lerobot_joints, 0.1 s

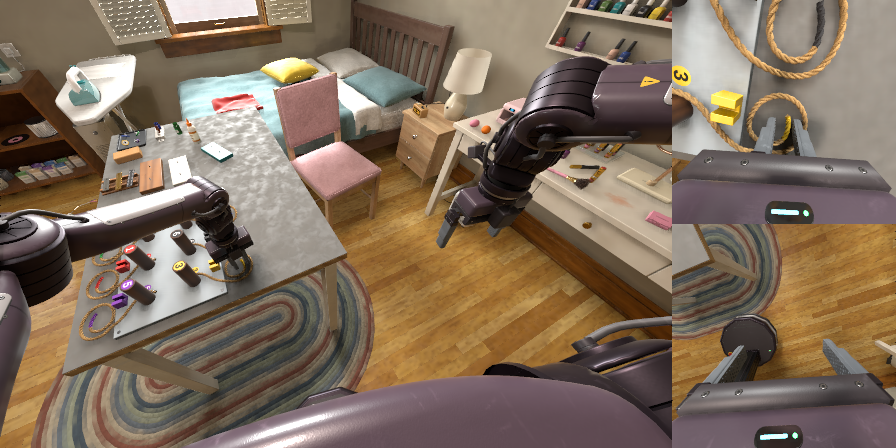R joints -4 125 5 127 -68 27 135, 356 -365 1056, 0 0 -100, 0 -100 0, 110. L joints 85 20 -117 60 -62 11 157, 574 169 812, 0 0 -100, 39 -92 0, 24. Torso joints 747. Base. Camera 120 -30 1456, 63 -14 -76, -23 -97 -1
{"right_j1.pos": -4.2, "right_j2.pos": 125.2, "right_j3.pos": 5.3, "right_j4.pos": 126.8, "right_j5.pos": -67.7, "right_j6.pos": 27.4, "right_j7.pos": 135.2, "right_grip.pos": 100, "left_j1.pos": 85.5, "left_j2.pos": 20.2, "left_j3.pos": -117.2, "left_j4.pos": 60.2, "left_j5.pos": -62.3, "left_j6.pos": 10.5, "left_j7.pos": 156.8, "left_grip.pos": 22, "t1.pos": 747.1, "forward.pos": 0.0, "left.pos": 0.0, "turn_left.pos": 0.0}

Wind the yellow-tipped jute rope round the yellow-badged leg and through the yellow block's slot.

{"right_j1.pos": -4.2, "right_j2.pos": 125.2, "right_j3.pos": 5.3, "right_j4.pos": 126.7, "right_j5.pos": -67.7, "right_j6.pos": 27.5, "right_j7.pos": 135.2, "right_grip.pos": 100, "left_j1.pos": 85.4, "left_j2.pos": 19.7, "left_j3.pos": -117.3, "left_j4.pos": 59.4, "left_j5.pos": -62.7, "left_j6.pos": 11.1, "left_j7.pos": 156.5, "left_grip.pos": 0, "t1.pos": 747.0, "forward.pos": 0.0, "left.pos": 0.0, "turn_left.pos": 0.0}
